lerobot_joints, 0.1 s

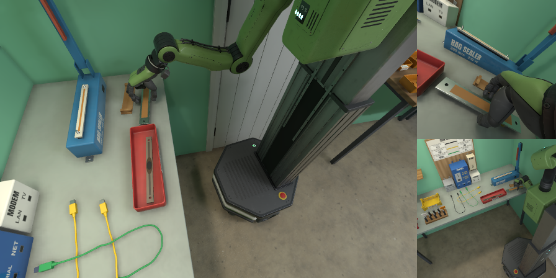R joints 9 9 108 -81 19, 522 -225 849, 1 3 -100, 96 -29 0, 46, tips 14 16 124, 24 77 126, 7 78 125, -10 40 66. Torso joints 728. Base. Camera 506 366 1419, -22 -50 -84, -94 35 4
{"j1.pos": 8.5, "j2.pos": 9.5, "j3.pos": 108.1, "j4.pos": -80.8, "j5.pos": 19.0, "grip.pos": 48, "thumb_x.pos": 14.4, "thumb_y.pos": 16.3, "thumb_z.pos": 124.1, "index_x.pos": 24.0, "index_y.pos": 76.9, "index_z.pos": 125.5, "middle_x.pos": 6.7, "middle_y.pos": 77.6, "middle_z.pos": 125.3, "ring_x.pos": -9.9, "ring_y.pos": 40.1, "ring_z.pos": 66.0, "t1.pos": 728.4, "forward.pos": 0.0, "left.pos": 0.0, "turn_left.pos": 0.0}

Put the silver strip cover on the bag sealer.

{"j1.pos": 8.1, "j2.pos": 9.4, "j3.pos": 107.2, "j4.pos": -79.5, "j5.pos": 19.0, "grip.pos": 48, "thumb_x.pos": 14.5, "thumb_y.pos": 16.4, "thumb_z.pos": 124.1, "index_x.pos": 24.0, "index_y.pos": 77.0, "index_z.pos": 125.5, "middle_x.pos": 6.7, "middle_y.pos": 77.6, "middle_z.pos": 125.3, "ring_x.pos": -9.9, "ring_y.pos": 40.3, "ring_z.pos": 65.2, "t1.pos": 728.4, "forward.pos": 0.0, "left.pos": 0.0, "turn_left.pos": 0.0}
